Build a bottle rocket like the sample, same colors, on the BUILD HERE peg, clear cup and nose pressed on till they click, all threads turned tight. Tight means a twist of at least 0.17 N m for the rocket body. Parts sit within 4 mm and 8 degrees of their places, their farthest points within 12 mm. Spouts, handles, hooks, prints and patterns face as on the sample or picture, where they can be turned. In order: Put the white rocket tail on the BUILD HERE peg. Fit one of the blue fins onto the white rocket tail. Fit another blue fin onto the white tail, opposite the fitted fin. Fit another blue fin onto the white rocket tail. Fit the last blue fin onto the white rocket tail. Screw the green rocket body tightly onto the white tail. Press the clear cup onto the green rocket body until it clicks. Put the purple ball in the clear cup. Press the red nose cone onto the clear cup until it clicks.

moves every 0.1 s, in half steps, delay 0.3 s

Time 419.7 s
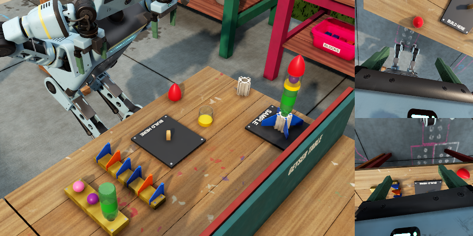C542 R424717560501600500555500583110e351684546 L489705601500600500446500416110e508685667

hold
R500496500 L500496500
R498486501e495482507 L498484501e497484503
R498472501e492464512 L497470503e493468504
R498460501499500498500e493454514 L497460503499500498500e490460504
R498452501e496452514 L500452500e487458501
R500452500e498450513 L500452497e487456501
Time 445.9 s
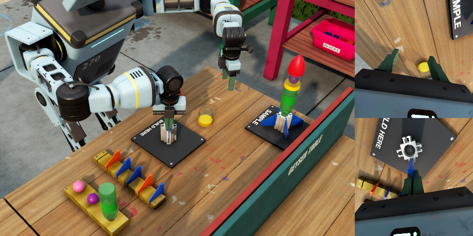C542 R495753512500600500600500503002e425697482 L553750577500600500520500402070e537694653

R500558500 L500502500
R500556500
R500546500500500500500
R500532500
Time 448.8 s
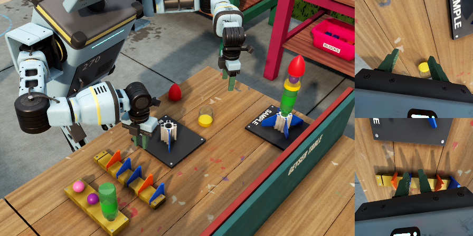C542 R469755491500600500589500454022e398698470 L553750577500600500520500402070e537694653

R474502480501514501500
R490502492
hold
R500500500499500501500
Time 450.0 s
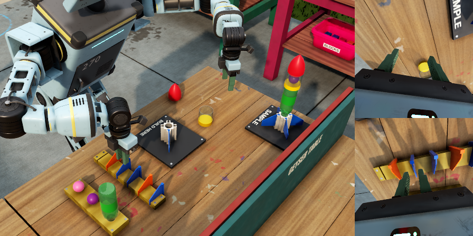C542 R457762480500600500574500433022e381700467 L553750577500600500520500402070e537694653

R500518500
hold
R500500500
R500498500
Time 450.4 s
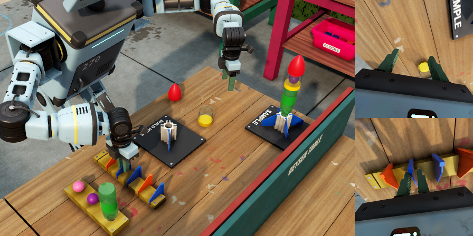C542 R457771480499600500574501432009e382705467 L553750577500600500520500402070e537694653

R500482500
R501462501500502500500
R505438509500510500500
R512422519500524500500
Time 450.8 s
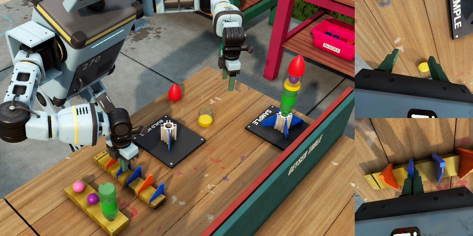C542 R457771480499600500574500432002e382705467 L553750577500600500520500402070e537694653

R529438541500552500500e532468503
R544468563500576500500
R549482572500586500500
R549484572500588500500
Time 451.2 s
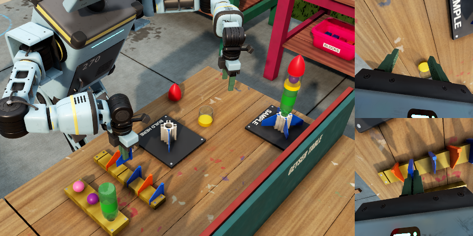C542 R459757484500600500563500422002e383700467 L553750577500600500520500402070e537694653

R550484573500590500500e574482519
R552484575500592500500
R552482575500594500500
R550484576500594500500
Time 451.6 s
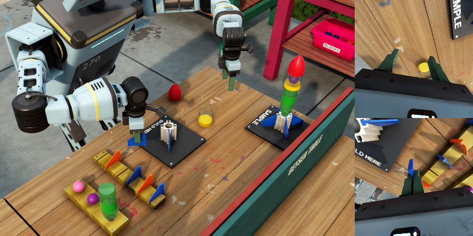C542 R471752502500600500494500400002e400696470 L553750577500600500520500402070e537694653

R552484575500596500500
R553482576500598500500e576480545
R553484576500596500500e571474549
R550488576500592500500e568484551
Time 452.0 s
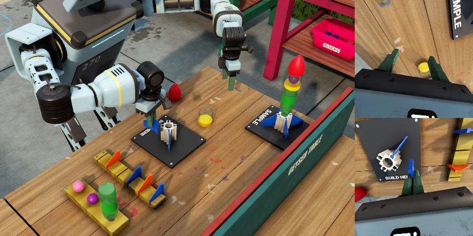C542 R481749516500600500437500422002e413693475 L553750577500600500520500402070e537694653

R541498560500574500500e552492542
R524518535500544500500
R509526513501520499500
R503516503501508499500
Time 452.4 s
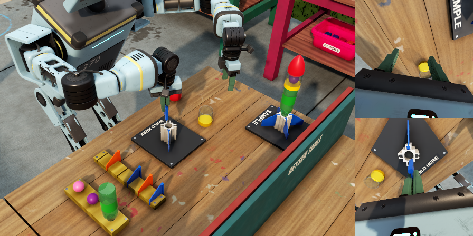C542 R494746534500600500401500487002e432689488 L553750577500600500520500402070e537694653

hold
hold
R499506501 L500500500
R499512501
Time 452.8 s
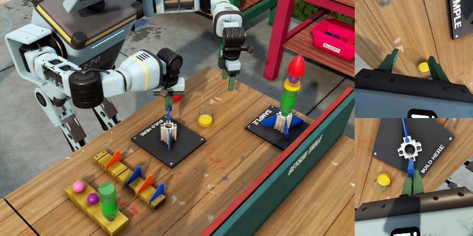C542 R495750536500600501400500497002e433690489 L553750577500600500520500402070e537694653

R499514501
R500516500
R500522500
R500530500
R499542501
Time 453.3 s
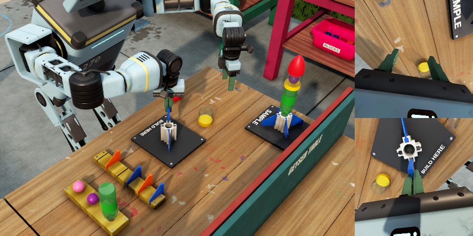C542 R495752536500600501400500496002e433691489 L553750577500600500520500402070e537694653

R499554501
R499558501
R500552500
R500540500
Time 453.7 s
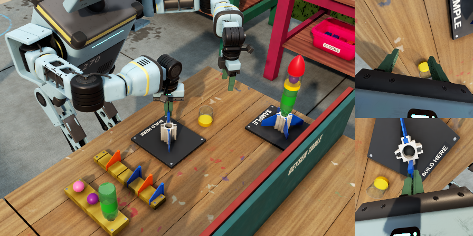C542 R495759536500600500400500496002e434696489 L553750577500600500520500402070e537694653

R499526501
R499510501
R500502500
R500500500
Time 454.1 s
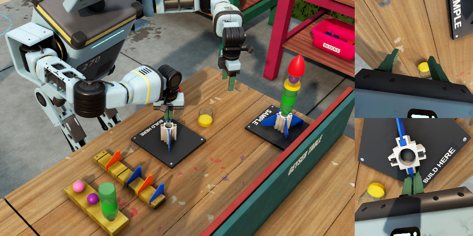C542 R495768536500600500400500496002e434700489 L553750577500600500520500402070e537694653

hold
hold
R500500500500500500520
hold
hold
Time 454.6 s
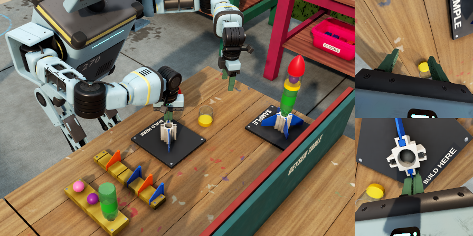C542 R495768536500600500400500496002e434700489 L553750577500600500520500402070e537694653

R501500501
R501492501
R500476500
R499452499
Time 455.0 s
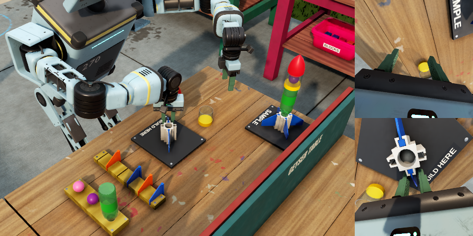C542 R495768536500600500400500496022e434700489 L553750577500600500520500402070e537694653

R497430497500498500500
R492422483500482500500
R482430457500454500500
R472454434500430500500
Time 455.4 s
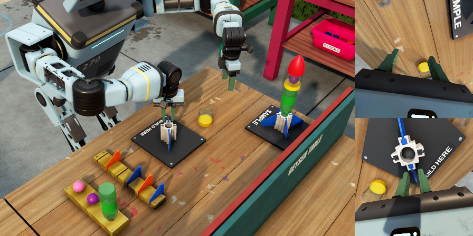C542 R495761536500600500400500496022e434698489 L553750577500600500520500402070e537694653

R466482420500418500500e441492459
R464502416500410500500
R465508413500408500500
R463510415499408501500
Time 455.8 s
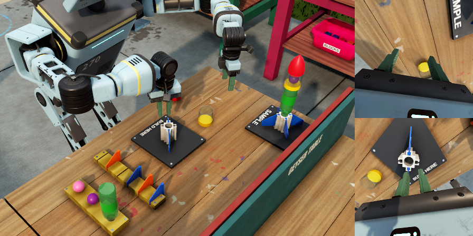C542 R489748523501600500413501451022e423691482 L553750577500600500520500402070e537694653

R464506416500410500500
R466506418500410500500
R466508418500412500500
R466506418500412500500
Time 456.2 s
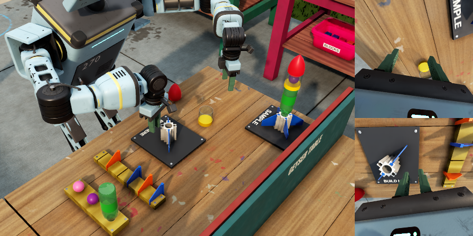C542 R482749506500600500457500410022e413693475 L553750577500600500520500402070e537694653

R466506418500412500500e446502485
R464508419500412500500
R465512423500416500500
R472518434500428500500
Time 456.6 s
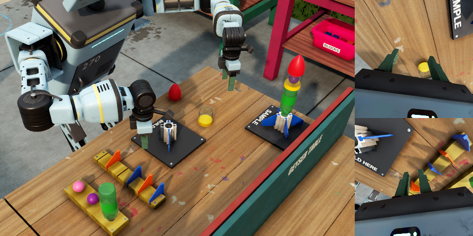C542 R474751488500600500523500403022e400696470 L553750577500600500520500402070e537694653

R483526461500456500500
R495528486499482499500
R499516496499494499500
hold
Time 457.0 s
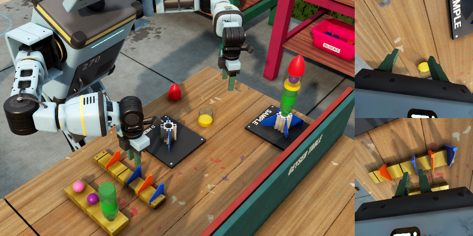C542 R467754472500600501571501430022e391698468 L553750577500600500520500402070e537694653

R500500500
hold
R501504501
R501518501
R499534501500502500500
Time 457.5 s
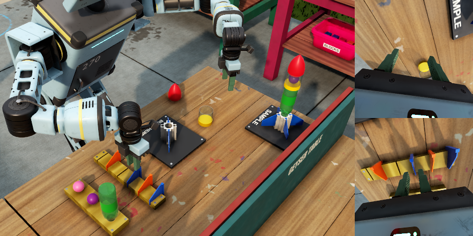C542 R467757471501600500575500434022e389700468 L553750577500600500520500402070e537694653

R500550500500504500500
R500556500
R500548500e503512500
R500532500500500500478
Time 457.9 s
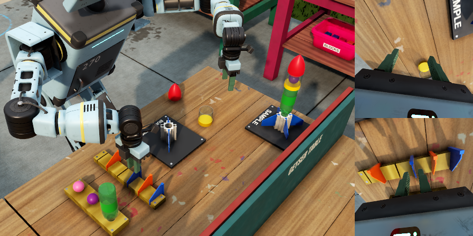C542 R467762471501600500574500433022e389702468 L553750577500600500520500402070e537694653

R500514500
R500504500
hold
R500496500
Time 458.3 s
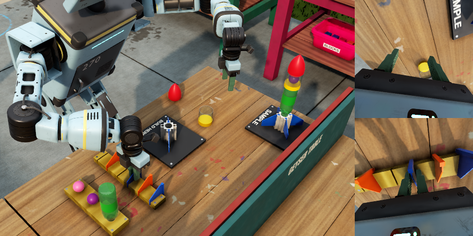C542 R467771472500600500573500432006e390705468 L553750577500600500520500402070e537694653

R500478500
R501454501
R502426509500504500500
R506414524500512500500
R517432557499526501500
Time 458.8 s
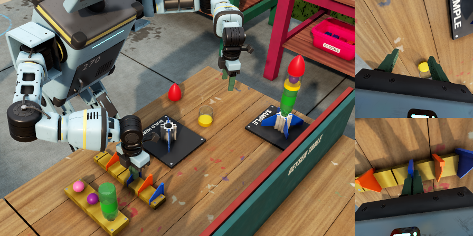C542 R467770471500600500574500432002e390704468 L553750577500600500520500402070e537694653

R528458588500538503500
R535478604501544501500e552482512
R536490608500546500500e557486516
R534496609500546500500e564492520
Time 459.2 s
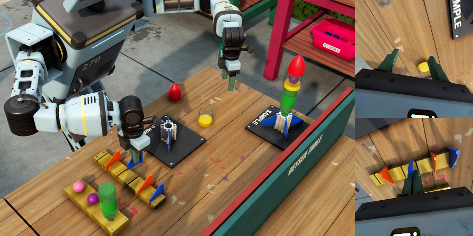C542 R469754478500600500566500425002e392698468 L553750577500600500520500402070e537694653

R533498608500546500500e570490526
R533496602500546500500
R528498593500542500500
R521496570501530499500
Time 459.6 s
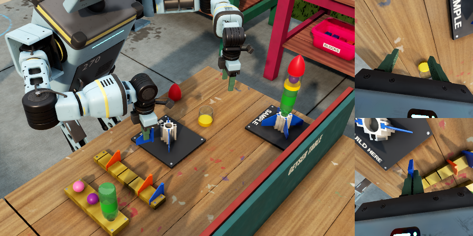C542 R476751502500600500537500407002e405695472 L553751577500600500520500402070e537694653

R515496543501520499500
R508498520
hold
hold
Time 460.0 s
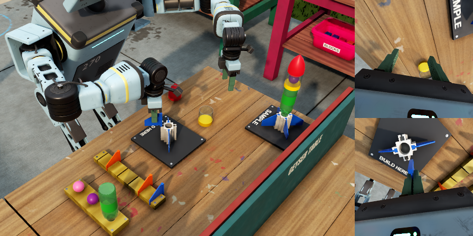C542 R483750521500600500508500400002e419694478 L553750577500600500520500402070e537694653

R500508497
R500514497
R499516499
R499516499
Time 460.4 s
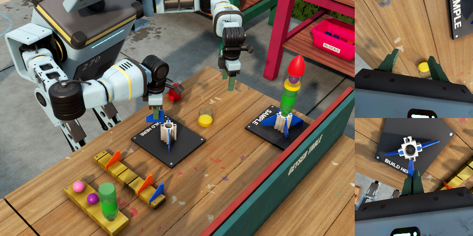C542 R484749524500600500504500400002e420693479 L553750577500600500520500402070e537694653

R500522500
R500528500
R500544500
R500556500
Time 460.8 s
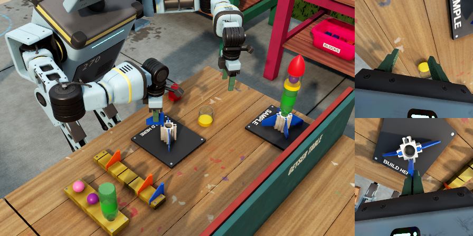C542 R483753524500600500504500400002e420695479 L553750577500600500520500402070e537694653

R500558500
R500554500
R500540500
R500526500
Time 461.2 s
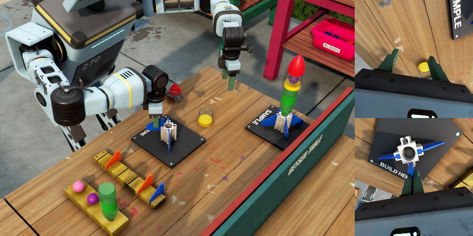C542 R484762524501600500504500400002e421701479 L553750577500600500520500402070e537694653

R500512500
R500502500
hold
hold
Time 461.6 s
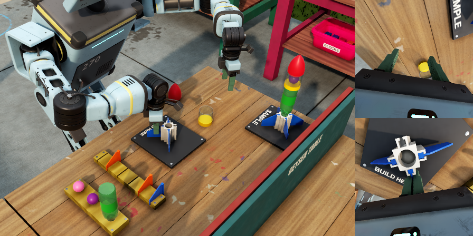C542 R484768524501600500504500400002e421704479 L553750577500600500520500402070e537694653

R500502500501500501520
Re500492500
hold
hold
R500496500
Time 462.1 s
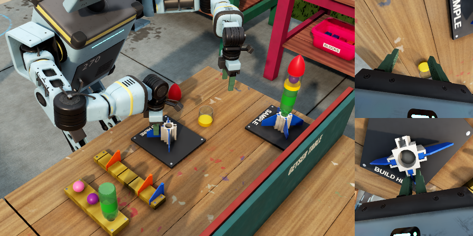C542 R483769524500600501504501400016e421704479 L553750577500600500520500402070e537694653

R500484500
R500466500
R500442497
R499428487500498500500
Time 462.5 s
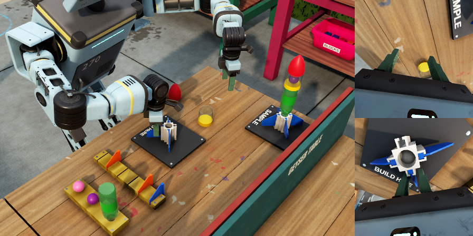C542 R483768524500600501504501400022e421703479 L553750577500600500520500402070e537694653

R502444455499486499500
R504472421500474500500
R505492404501468501500
R505504398500466500500
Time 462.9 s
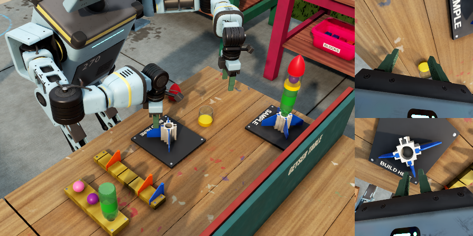C542 R484754519501600500509500400022e418696478 L553750577500600500520500402070e537694653

R505508398499466499500
R505508398500466500500
R505508398500466500500
R506508397499468499500
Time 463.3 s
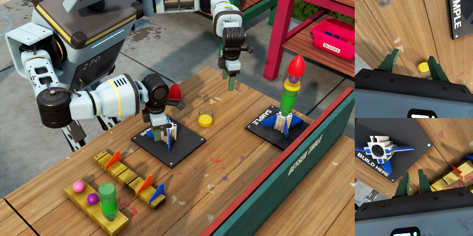C542 R484754500500600501530501405022e412697475 L553750577500600500520500402070e537694653

R506506397499466499500e499500499
R505506398500466500500e504500502
R505506407500468500500e510502505
R504508415497470500500
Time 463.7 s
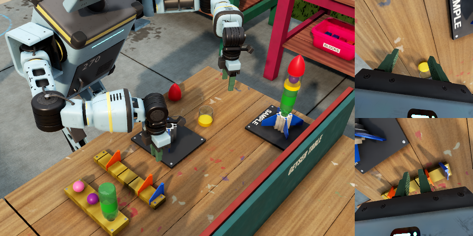C542 R486755477500600501553501415022e408699473 L553750577500600500520500402070e537694653

R506506435497478500500
R502504458500486500500
R501500480499492499500
R500500494
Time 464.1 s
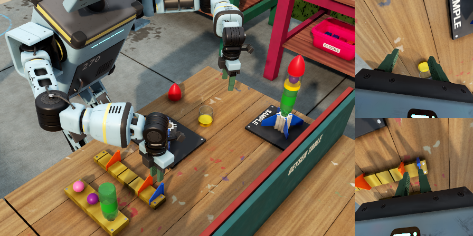C542 R486757456500600500572501430022e412700474 L553750577500600500520500402070e537694653

hold
hold
R500514500
R500530500500502500500
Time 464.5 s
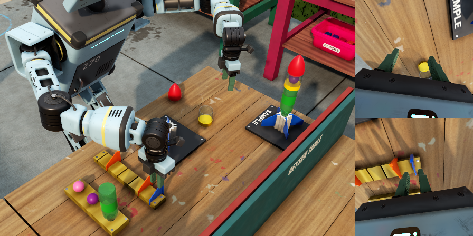C542 R486757453500600500574500433022e412700475 L553750577500600500520500402070e537694653

R499548499
R499558499
R500552500
R501536501500500500478
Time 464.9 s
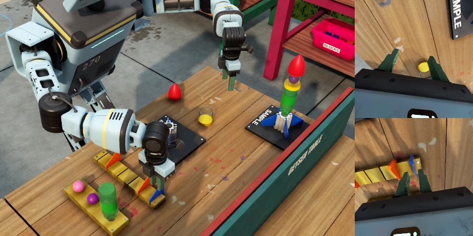C542 R486763453500600500574500432022e412703475 L553750577500600500520500402070e537694653

R501518501
hold
hold
R500496500
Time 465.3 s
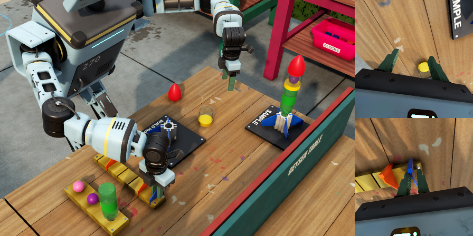C542 R486771453500600500574500432009e413707475 L553750577500600500520500402070e537694653

R500482500
R500462500
R501434504500496500500
R503416516500486500500
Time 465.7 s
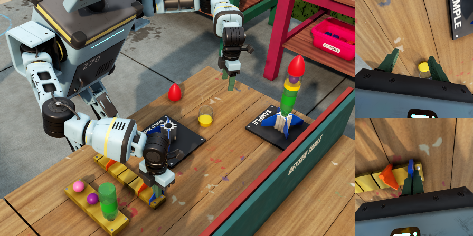C542 R486771453500600500574500432002e413707475 L553750577500600500520500402070e537694653

R512426546500456500500
R522450578500426500500
R528474596500412500500
R529490601501406501500
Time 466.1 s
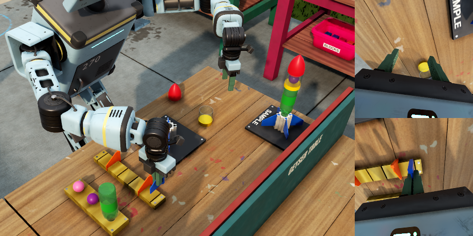C542 R488754458500600500584500445002e412699474 L553750577500600500520500402070e537694653

R530496602501402501500e532490517
R529498603500402500500
R529496603501402499500
R529498603503402500500
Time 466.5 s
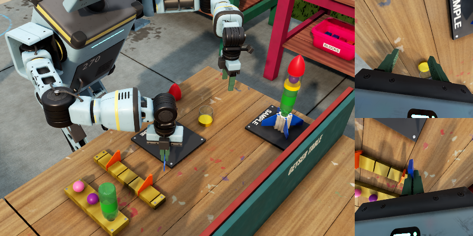C542 R493751477500600500600500504002e415698476 L553750577500600500520500402070e537694653

R529498603500402500500
R530498602500404500500
R528496596501408499500
R524496589501416499500
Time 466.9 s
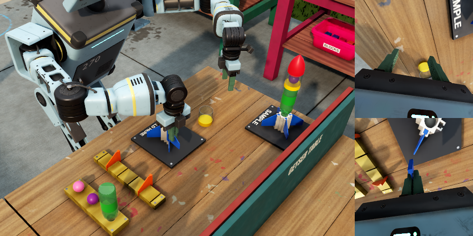C542 R500750500500600500570500571002e423697481 L553750577500600500520500402070e537694653

R519498569500434500500
R513500545500456500500
R506500522500478500500
hold
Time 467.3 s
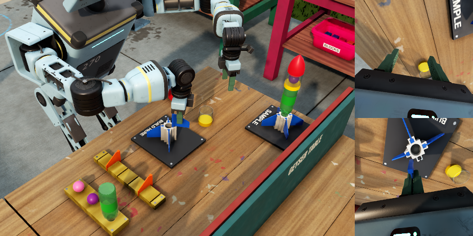C542 R506750521500600500511500599002e434697489 L553750577500600500520500402070e537694653

hold
hold
R500506500
R500514500
R500518500
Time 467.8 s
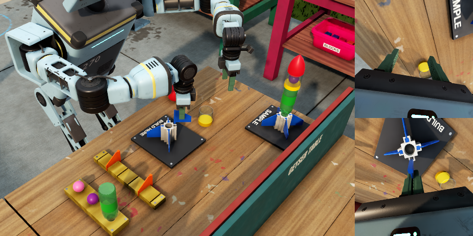C542 R507750525500600500496500600002e437697492 L553750577500600500520500402070e537694653

R500518500
R500522500
R500528500
R500542500
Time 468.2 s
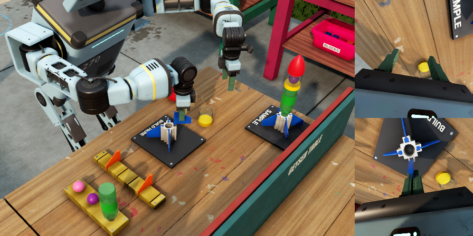C542 R507752525500600500496500600002e437698492 L553750577500600500520500402070e537694653

R500554500
R500556500
R500550500
R500538500e501512501
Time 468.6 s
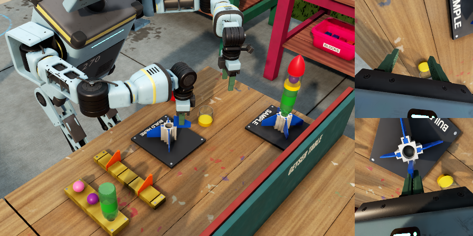C542 R507760525500600500496500600002e437703492 L553750577500600500520500402070e537694653

R500524500
R500508500
R500502500
hold
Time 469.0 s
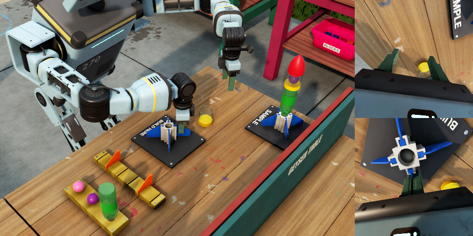C542 R507768525500600500496500600002e437706492 L553750577500600500520500402070e537694653

hold
R500502500501500499520
hold
R501500501500500500500
hold
